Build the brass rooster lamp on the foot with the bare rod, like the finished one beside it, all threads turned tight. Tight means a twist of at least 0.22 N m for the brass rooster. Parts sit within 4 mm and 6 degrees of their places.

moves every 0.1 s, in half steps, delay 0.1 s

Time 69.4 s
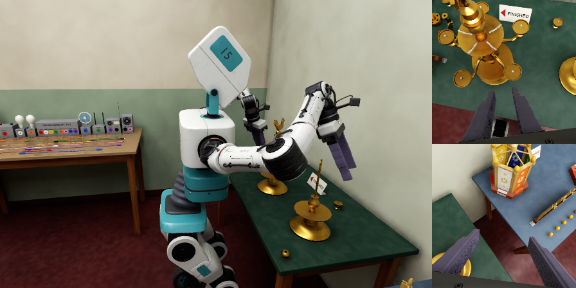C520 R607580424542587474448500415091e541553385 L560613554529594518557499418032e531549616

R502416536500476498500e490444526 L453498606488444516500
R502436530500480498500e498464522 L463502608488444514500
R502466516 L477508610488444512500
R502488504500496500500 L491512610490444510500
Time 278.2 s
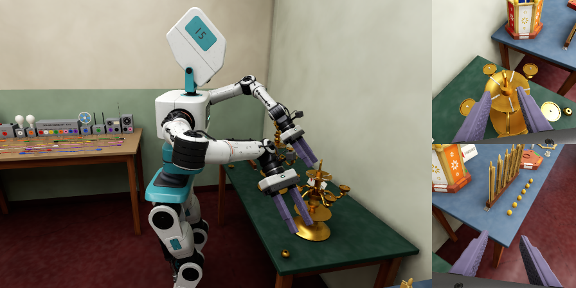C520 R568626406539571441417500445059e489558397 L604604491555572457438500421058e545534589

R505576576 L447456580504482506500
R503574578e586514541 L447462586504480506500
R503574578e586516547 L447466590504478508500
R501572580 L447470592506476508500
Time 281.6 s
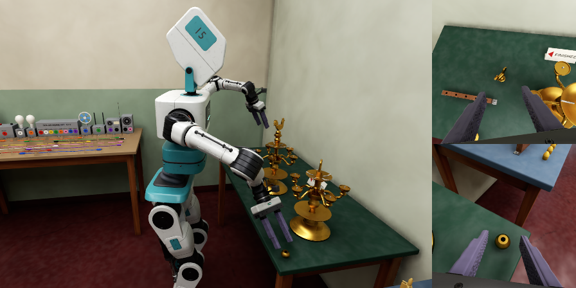C520 R571676440539571441416500445059e526582425 L577601615544587523547500412066e503545660

R506532490e488532498
R504516494e490520496
hold
R500500500
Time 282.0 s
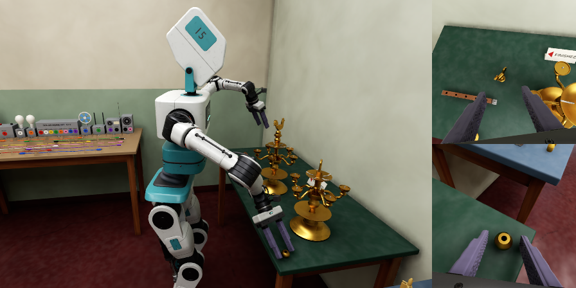C520 R572682438539571441417500445059e524586425 L577601615544587523547500412066e503545660

R500500500500500498460
R500500500500500498460
R500500500500500500460
hold
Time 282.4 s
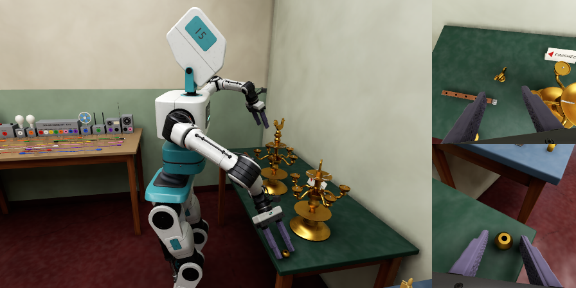C520 R572682438539571441417501445059e524586425 L577601615544587523547500412066e503545660

R500500500500500500460
R500500500500500500466
hold
hold
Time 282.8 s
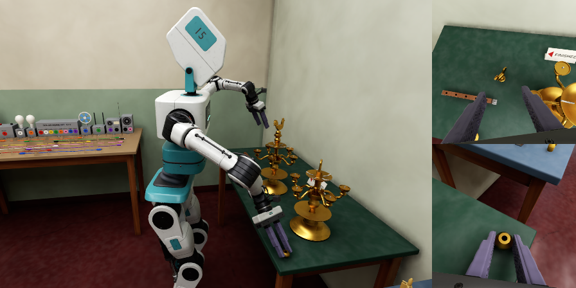C520 R572682438539571441417500445031e524586425 L577601615544587523547500412066e503545660

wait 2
R500482500
R500460500
R498434504500496500500
R496414508498492500500
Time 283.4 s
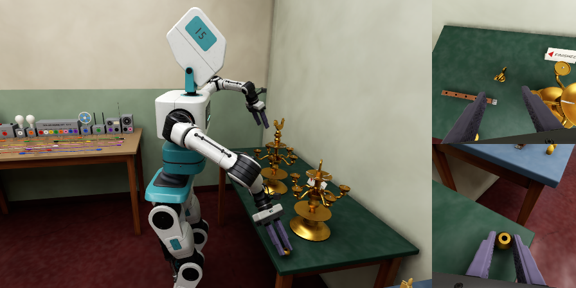C520 R572676439539571442417500444031e523582421 L577601615544587523547500412066e503545660

R500400514498490500500
R504396518500490500500e492442480
R512394520500490500500e494440486
R520394518498492500500e498444494
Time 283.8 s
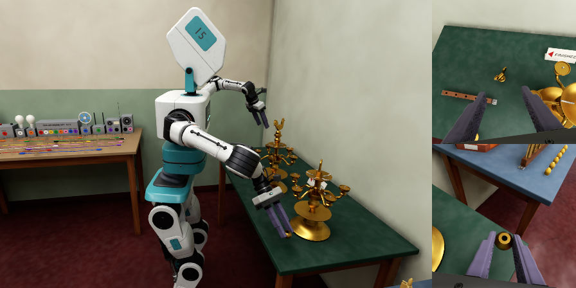C520 R572655442544571445422501438031e521569416 L577601615544587523547500412066e503545660

R528396516e502448500 Le500500500
R536400518e506452508
R544402522500502500500e512452516
R548404524
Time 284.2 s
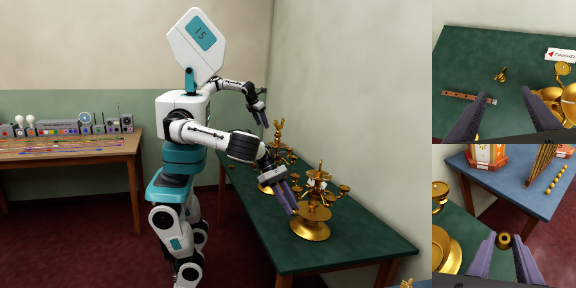C520 R579632446545571446423500436031e522558418 L577602615544587524547500412066e503545660

R554410530
R558416536500498500500
R564422543500494500500
R566426549500492498500
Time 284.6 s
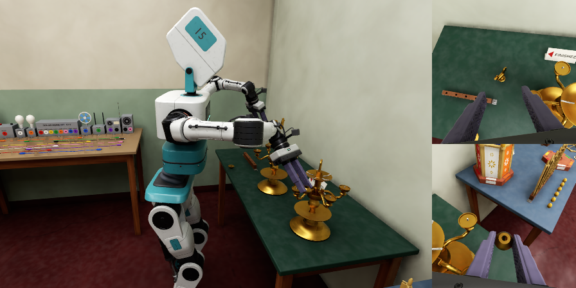C520 R591613453545571446423500436031e527550426 L577601615544587524547500412066e503545660

R568432555500492498500
R570436561500490498500
R569442565500486498500
R567448565500486498500e521476562
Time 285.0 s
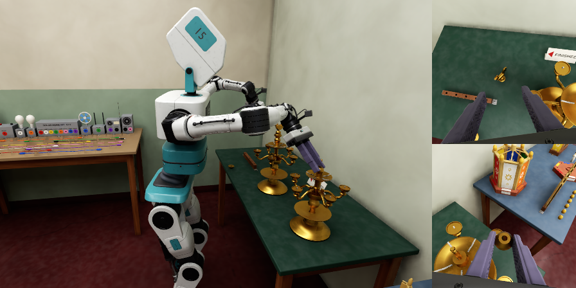C520 R606598465548571449428500431031e533545438 L577601615544587524547500412066e503545660

R558460554498488498500
R542470542498490498500
R522486522500494498500
R508494506
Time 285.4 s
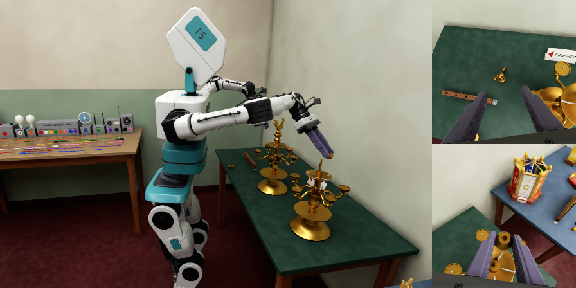C520 R617591476552571452433499425031e536542448 L577602615544587524547500412066e503545660

hold
R500500500
R496502502
R486504512
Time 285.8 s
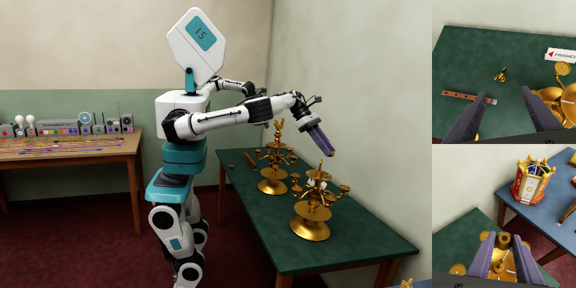C520 R617590476553571453434500425031e536542448 L577601615544587523547500412066e503545660

R474506522
R474510522
R482516514
R492516506
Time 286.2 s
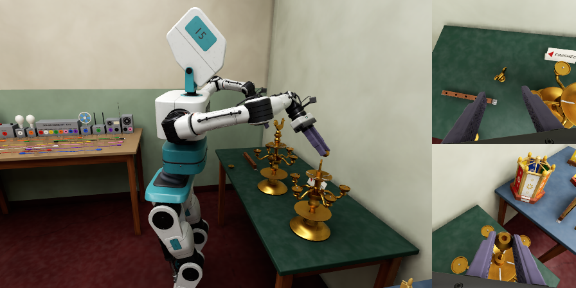C520 R613592480553570453434500425031e536543449 L577601615544587523547500412066e503545660

R498514502
R500514502
R500516500
R500518500
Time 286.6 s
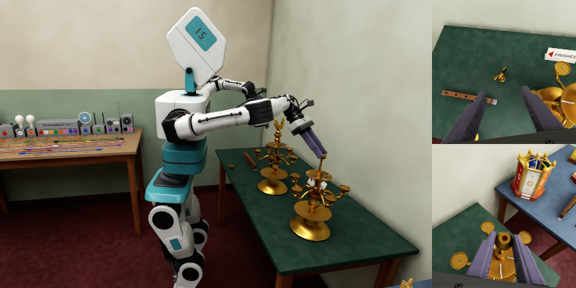C520 R612596481553571453434500425031e537544449 L577601615544587523547500412066e503545660

R500522498
R500538500
R500550500
R498550500500498500500
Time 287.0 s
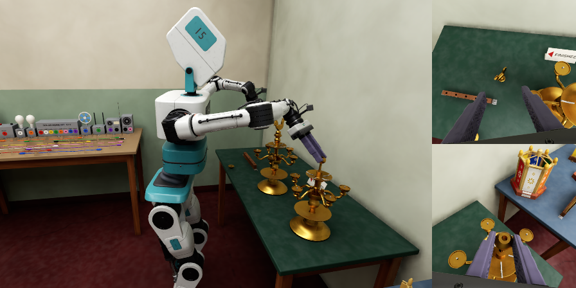C520 R612603481553571453433500425031e538548448 L577601615544587523547500412066e503545660

R500538500500498500527e502512498
R500520500
R500504502
hold
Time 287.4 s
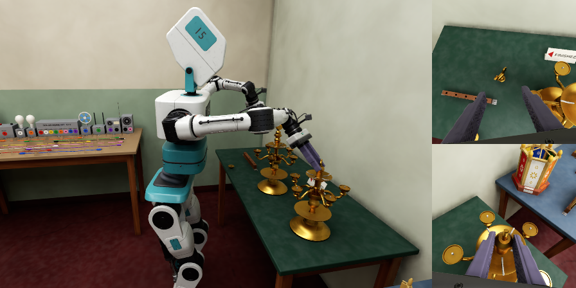C520 R612609481553571453434500425052e538550448 L577601615544587523547500412066e503545660

hold
hold
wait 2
R486480508 L490524512502492498500
R470460516 L480552526504486494500
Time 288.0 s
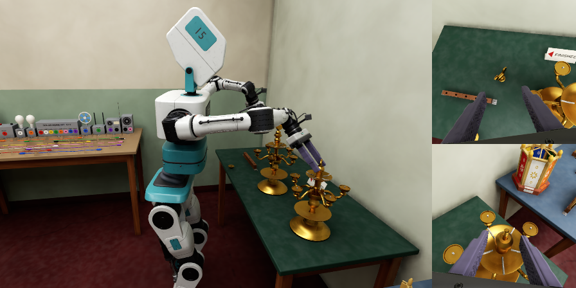C520 R611608481553571453434500425058e538549448 L577603616544586525549501413066e503546660

R456446516500496500500 L472576536504480494500
R448444504500492500500 L468588538502474494500e492548512
R444452480500488500500 L464594536502472496500e498548506
R442460458500484500500 L464596532502470498500e504540506
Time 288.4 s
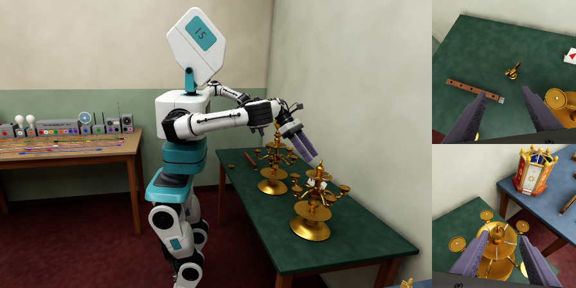C520 R600596482556570456439500421058e534543442 L570622624542584535564500423066e501555663

R440466442500480500500 L462598530502470500500e512536500
R441470436500478500500 L460598528500468500500e516530496
R439470435498478502500 L458598524500468500500e520534494
R436464439500478502500 L456596522500468500500
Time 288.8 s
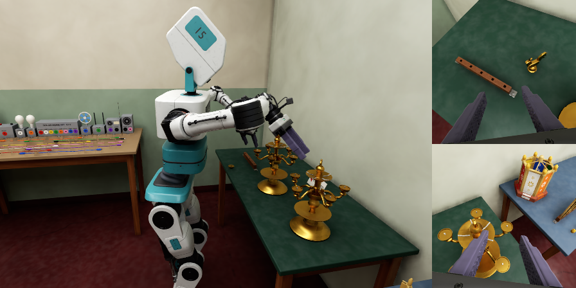C520 R587589469563570466452500412058e520540421 L561643630533584544580500440066e504562662

R438464443500478502500 L448592520500470500500
R440466446500478502500 L440584516502472498500e518534490
R452474458500482502500 L428566511508478496500e512540494
R468482472500488502500 L420546509512486494500e512534492
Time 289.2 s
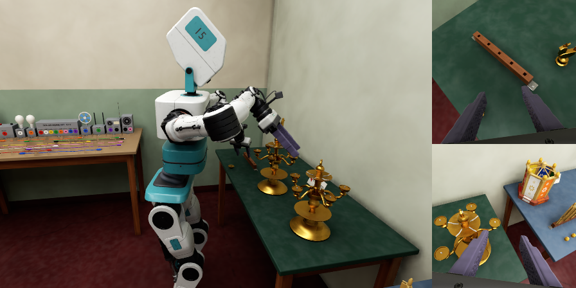C520 R575582458567570477467501406058e501543404 L548661633525582552591500458066e509570660

R484492486500494502500 L416522507518496492500e506540492
L420504503522504490500e508544490
R500500500 L440504502518508492500e510540488
L466508500510506496500
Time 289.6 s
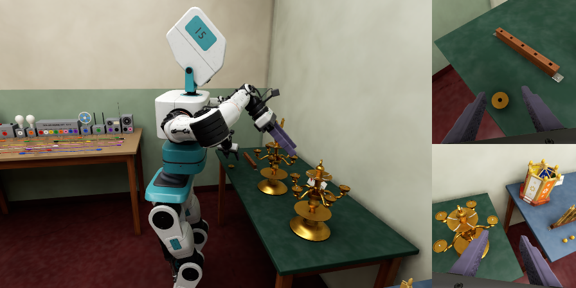C520 R573581456568571479470501405058e497544402 L532664634531572562590499456066e510579658

L486508500
L496502500502500500500
hold
hold
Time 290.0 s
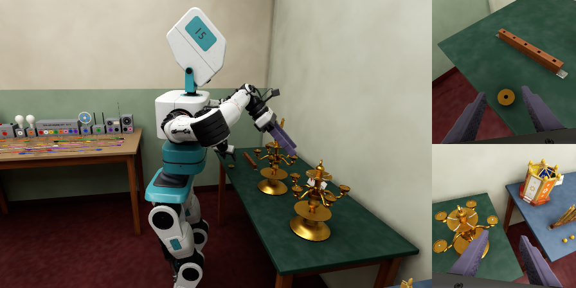C520 R573581456567571479469500405058e497544402 L530665634532570564590500456066e511581657

hold
hold
L502502500
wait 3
L504524510
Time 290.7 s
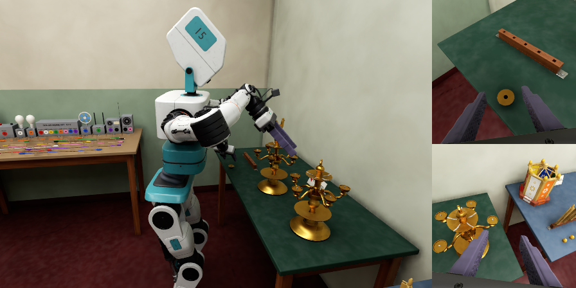C520 R573581456567571479469500405058e497544402 L530665634532570564590500456066e511581657

L510550518e492518500
L512560522e490524498
L510558520
L508548516
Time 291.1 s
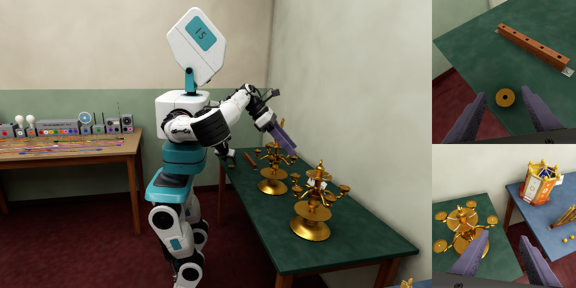C520 R573581456567571479469500405058e497544402 L532676638531570564590500456066e511585656

L506534510e490516502
L502516506
hold
hold
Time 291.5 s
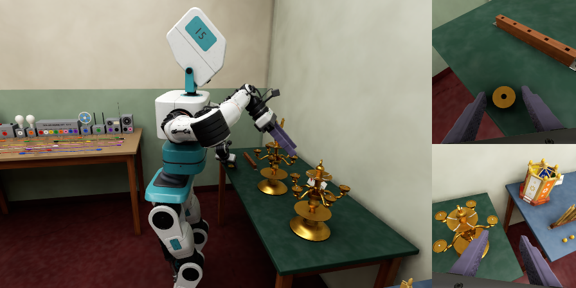C520 R573581456567571479469500405058e497544402 L533682640531570564590500456066e509587656

L500500498500500500460
L500500500500500500460
L500500500500500500460
hold
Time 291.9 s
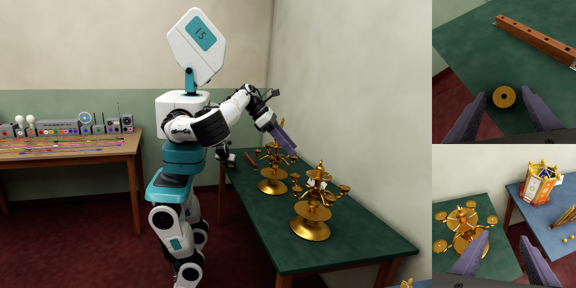C520 R573581456567571479469500405058e497544402 L533682640531570564590500456058e509587656

L500500500500500500460
L500500500500500500490
L500500500500500500490
L500500500500500500490
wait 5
L500482500
L502464496
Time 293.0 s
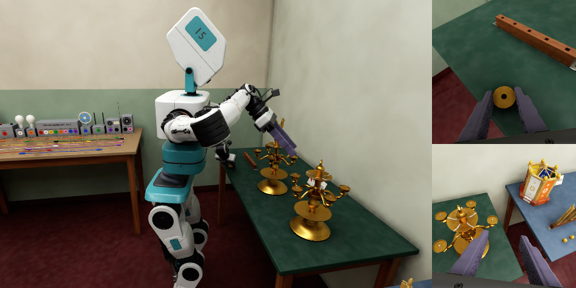C520 R573581456567571479469500405058e497544402 L533681640531571564590500456040e509587656

L510458484
L520464468
L532480440
L541496418500502500500
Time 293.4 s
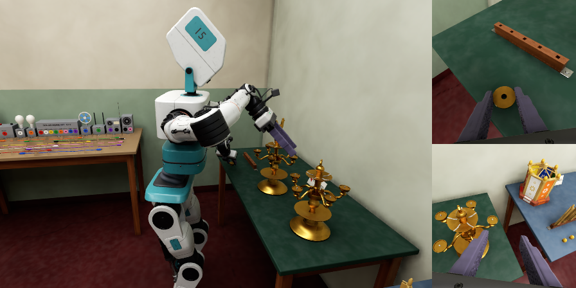C520 R573581456567571479469500405058e497544402 L536673635531571563590500456040e513587654

L543508404500508500500
L541512398500514500500
L539510392500522500500e561536420
L535504390500528500500e553528422
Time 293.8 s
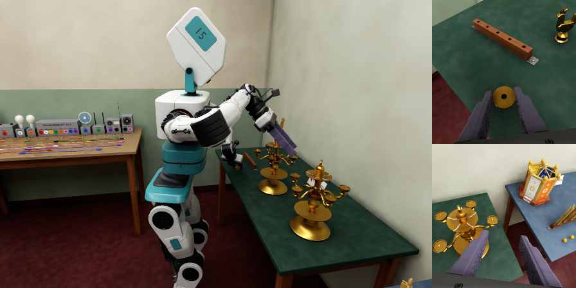C520 R573581456567571479469500405058e497544402 L545675614536570561586500449040e527596638

L531496390498534500500e545518426
L525492388498538500500
L523482388500542500500
L523472388500546500500
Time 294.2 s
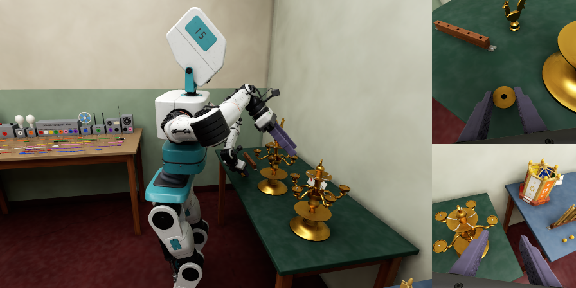C520 R573581456567571479469500405058e497544402 L552674589550571550570500429040e536600622

L523464390498548500500
L525458392498546500500
L527452396500546500500
L529446400500544500500
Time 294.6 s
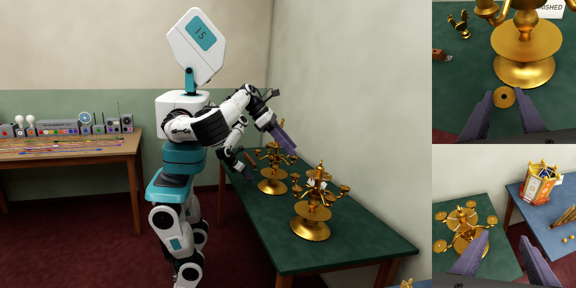C520 R573581456567571479469500405058e497544402 L557665565564571529541500409040e543595611

L531440406500542500500
L535436408498542500500e526438476
L537434412498540500500
L539432416500538500500
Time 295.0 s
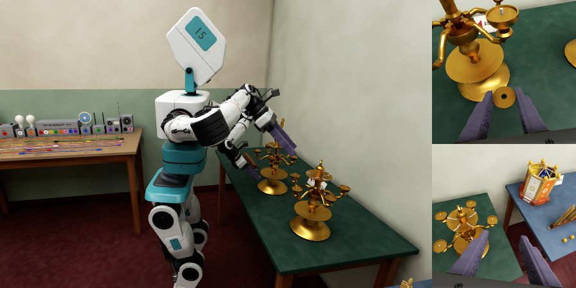C520 R573581456567571479469500405058e497544402 L564652545570571507510500400040e548582605

L541428418500536500500
L543426420498536500500
L543426424498534500500
L545424428498532500500
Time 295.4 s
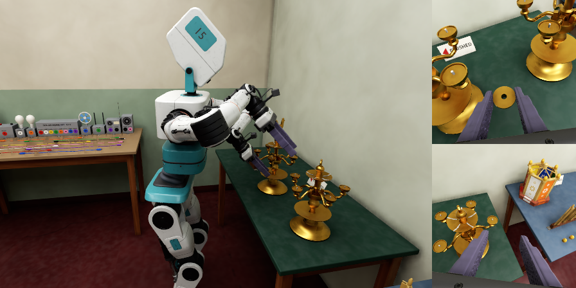C520 R573581456567571479469500405058e497544402 L573637527569571488483500402040e551569604

L545424430498530500500
L547424432500530498500
L549422434500528498500
L549420436498528500500
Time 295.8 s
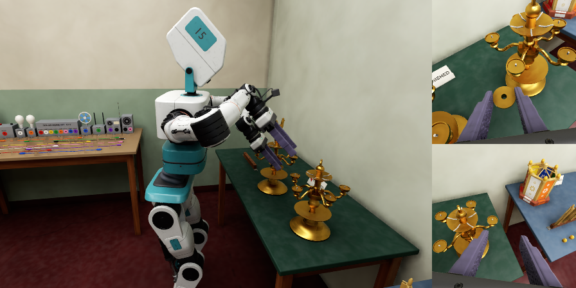C520 R573581456567571479469500405058e497544402 L583620512565571473461501408040e551558603

L549420438498526500500
L550422440498526498500
L550422440500526498500
L548424444500524500500
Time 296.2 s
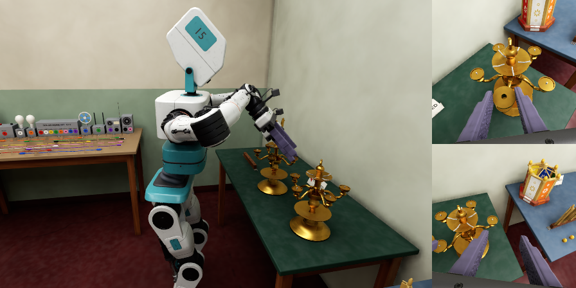C520 R573581456567571479469500405058e497544402 L593603499558571460444500417040e550551600

L542436456500518500500
L532454468498514498500
L516474482
R500500500
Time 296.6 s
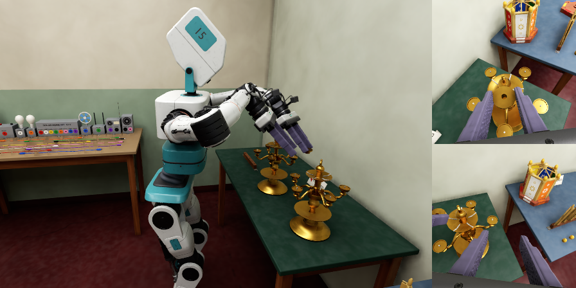C520 R573581456567571479469500405058e497544402 L602591490552571453434500425040e550548595

L500498500
hold
L502500498
L516502486
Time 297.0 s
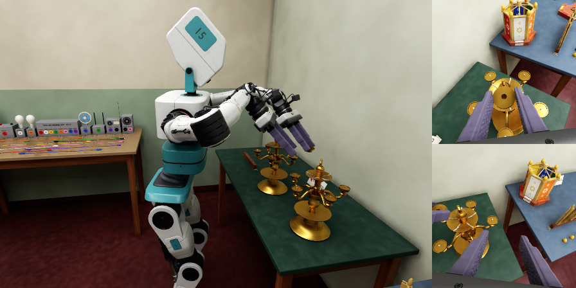C520 R573581456567571479469500405058e497544402 L602590490553571453434500425040e550548595

L530502472
L540504464
L540506466
L530510474
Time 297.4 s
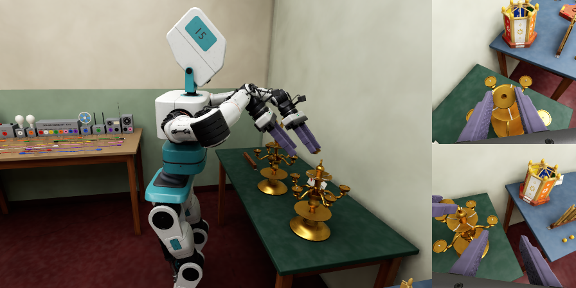C520 R573581456567571479469500405058e497544402 L609591484552571453434500425040e550550585

L520512484
L510512492
L504512498
L498514500
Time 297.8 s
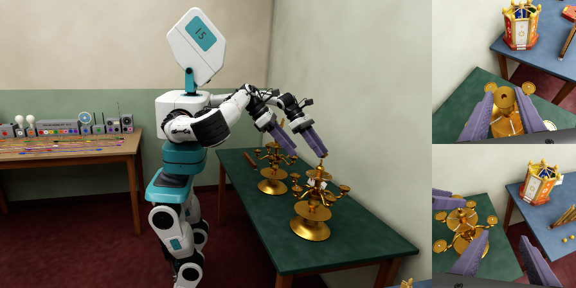C520 R573581456567571479469500405058e497544402 L612594481553571453434500425040e550552582

L498518500
L500520500e500500502
L500524500e500500502
L500528500e502510500
